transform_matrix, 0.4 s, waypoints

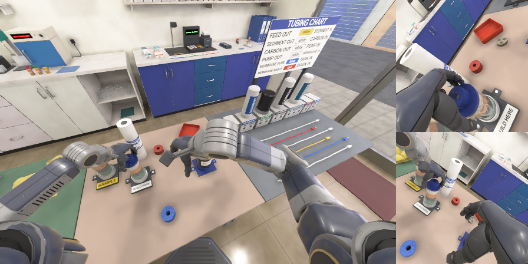R 358 61 1191, -9 16 -98, 85 52 0, 83, tips 15 -2 125, 23 96 125, 6 96 125, -10 40 66, -21 39 60. L 454 328 1045, -1 0 -100, -99 11 1, 78, tips 15 0 125, 24 -93 126, 6 -93 125, -10 -41 66, -21 -39 59. Base. Head 0 46. Camera 114 2 1593, 70 0 -72, 0 -100 0
right matrix: -0.514 0.853 -0.091 0.358 0.838 0.522 0.158 0.061 0.183 0.005 -0.983 1.191; gripper: 0.083; thumb: 0.015 -0.002 0.125; index: 0.023 0.096 0.125; middle: 0.006 0.096 0.125; ring: -0.010 0.040 0.066; little: -0.021 0.039 0.060
left matrix: -0.115 -0.993 -0.007 0.454 -0.993 0.115 0.000 0.328 0.001 0.007 -1.000 1.045; gripper: 0.078; thumb: 0.015 0.000 0.125; index: 0.024 -0.093 0.126; middle: 0.006 -0.093 0.125; ring: -0.010 -0.041 0.066; little: -0.021 -0.039 0.059
base: 0.000 0.000 0.000
head: 0.001 0.799

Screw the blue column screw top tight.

right matrix: -0.514 0.853 -0.091 0.358 0.838 0.522 0.159 0.060 0.183 0.005 -0.983 1.191; little: -0.021 0.039 0.059
left matrix: 0.550 -0.835 -0.002 0.455 -0.835 -0.550 0.006 0.329 -0.006 -0.002 -1.000 1.044; gripper: 0.079; thumb: 0.015 0.001 0.124; index: 0.024 -0.092 0.126; ring: -0.010 -0.040 0.065; little: -0.021 -0.038 0.058
